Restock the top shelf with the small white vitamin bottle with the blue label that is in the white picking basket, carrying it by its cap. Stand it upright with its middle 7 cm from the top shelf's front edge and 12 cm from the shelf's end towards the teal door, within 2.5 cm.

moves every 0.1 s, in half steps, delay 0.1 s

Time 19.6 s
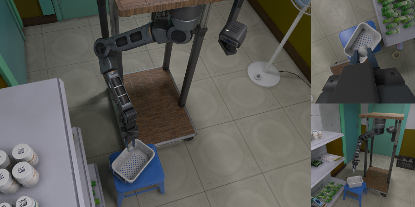C557 R485858409503595469401500489027e452756496

R478386498501532497500e472434515
R477384499499534498500e477438517
R475386500500536500500e480440513
R475390500500538500500e483446511
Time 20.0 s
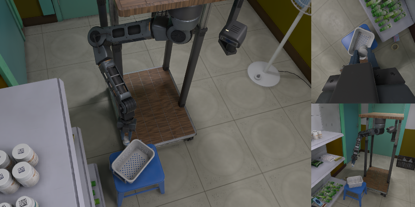C557 R480835408496595469401500513027e446742499

R474394498500538500500e488454511
R475398500500538500500e490460512
R475398500500536500500e491462509
R475400500500536500500e491460505
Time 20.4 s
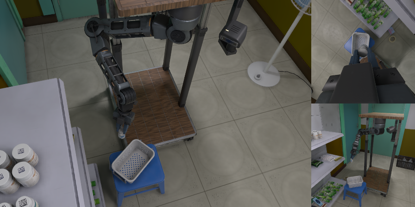C557 R475813408488595472408500539027e443732502

R475400500500538500500e490456498
R475398500500538500500e490452494
R478398500500536500500e492456493
R476398501500536500500e492450493
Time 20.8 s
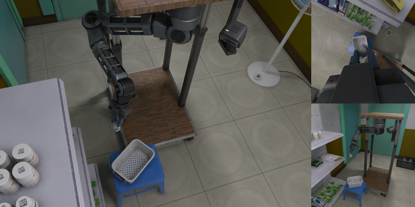C557 R469792408481595476422500562027e441723502

R476396501500538500500e492442489
R476392501500538500500e493440490
R473388501498536501500e494436489
R471386501500534500500
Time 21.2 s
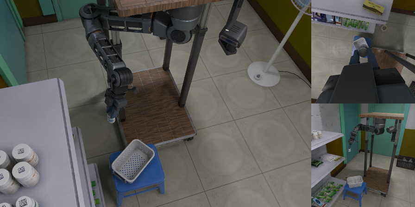C557 R464770408476595482441500581027e439711500

R474386502500532500500e502428490
R474384502500530500500e504428491
R474382502500528500500e508424494
R469384501500524500500
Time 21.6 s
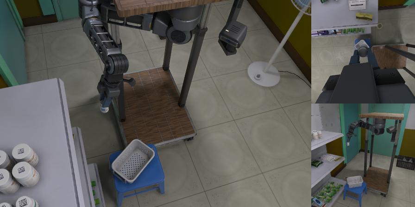C557 R459747408472595488461500592027e440697498

R462388497500520500500
R454394495500514500500
R442400492500510500500e512448496
R428412488e511456494
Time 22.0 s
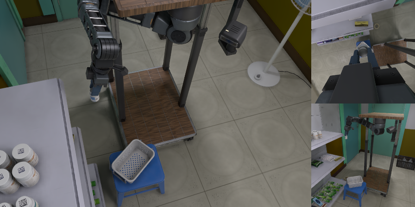C557 R450724406471595492473500596027e442684497

R416424483e508468489
R406440480e503484480
R398456479499502503500e500490475
R395474476e499498471
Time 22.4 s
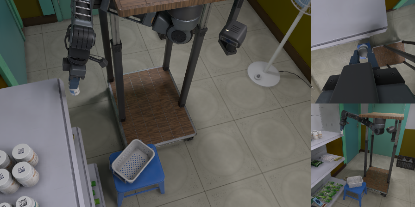C557 R432710402472596492475501597027e443677495

R397488475e497504463
R414498478e497508468
R436502486
R462504493
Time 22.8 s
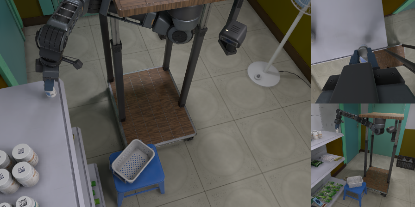C557 R412708397471595492476501597027e443677488

hold
R498498501
hold
R502496504
hold
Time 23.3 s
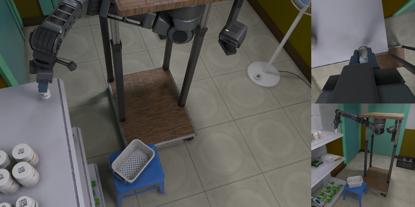C557 R409709396470595492476501597027e442678486

hold
R505494504
hold
hold
hold
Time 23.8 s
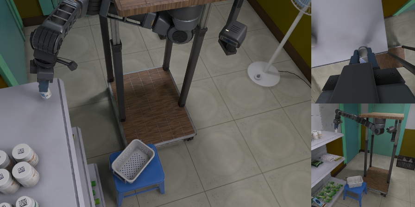C557 R409709396470595492476501597027e442678486

R496508497502498499500
R494520492
R492530489500498500500
R491532491500498500500
